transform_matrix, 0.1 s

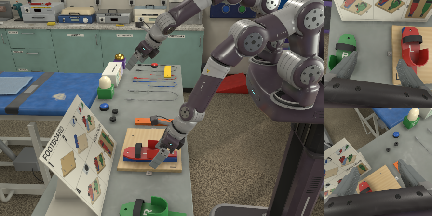R 625 -60 1193, 59 -22 -78, -35 -94 0, 91. L 497 251 958, 51 -5 -86, -9 -100 0, 93. Base. Camera 405 993 1571, 9 -87 -49, -99 -10 0
right matrix: 0.730 -0.346 0.589 0.625 -0.270 -0.938 -0.216 -0.060 0.627 -0.002 -0.779 1.193; gripper: 0.091
left matrix: 0.854 -0.087 0.513 0.497 -0.074 -0.996 -0.046 0.251 0.515 0.001 -0.857 0.958; gripper: 0.093
base: 0.000 0.000 0.000

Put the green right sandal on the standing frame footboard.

right matrix: 0.730 -0.346 0.589 0.625 -0.270 -0.938 -0.216 -0.060 0.627 -0.001 -0.779 1.193
left matrix: 0.832 -0.113 0.542 0.481 -0.097 -0.994 -0.058 0.314 0.546 -0.005 -0.838 0.950
